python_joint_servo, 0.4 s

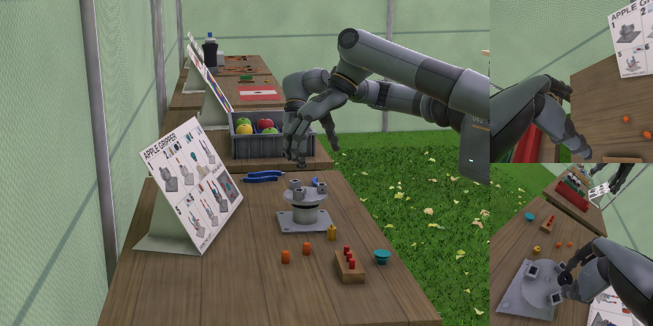R joints 0 87 15 115 112 -73 -32, 482 -351 1032, 0 0 -100, 54 84 0, 14, tips 16 24 123, 25 64 125, 6 45 65, -13 42 58. L joints 102 37 -64 74 -109 87 -123, 609 -53 1157, 0 0 -100, -100 0 0, 96, tips 17 13 122, 29 -106 123, 6 -107 125, -18 -107 121. Torso joints 621. Base. Camera 1219 1041 1510, -36 -88 -29, -92 39 -2
right.servo_j([0.007, 1.511, 0.256, 2.014, 1.962, -1.280, -0.555])
right.gripper.move(0.014)
right.move_thumb(0.016, 0.024, 0.123)
right.move_index(0.025, 0.064, 0.125)
right.move_middle(0.006, 0.045, 0.065)
right.move_ring(-0.013, 0.042, 0.058)
left.servo_j([1.773, 0.649, -1.113, 1.284, -1.909, 1.527, -2.151])
left.gripper.move(0.096)
left.move_thumb(0.017, 0.013, 0.122)
left.move_index(0.029, -0.106, 0.123)
left.move_middle(0.006, -0.107, 0.125)
left.move_ring(-0.018, -0.107, 0.121)
torso.move(0.621)
base.move(0.000, 0.000, 0.000)

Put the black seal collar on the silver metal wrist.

right.servo_j([0.018, 1.467, 0.166, 2.048, 1.923, -1.233, -0.607])
right.gripper.move(0.000)
right.move_thumb(0.017, 0.032, 0.122)
right.move_index(0.024, 0.057, 0.123)
left.servo_j([1.772, 0.651, -1.113, 1.288, -1.909, 1.526, -2.150])
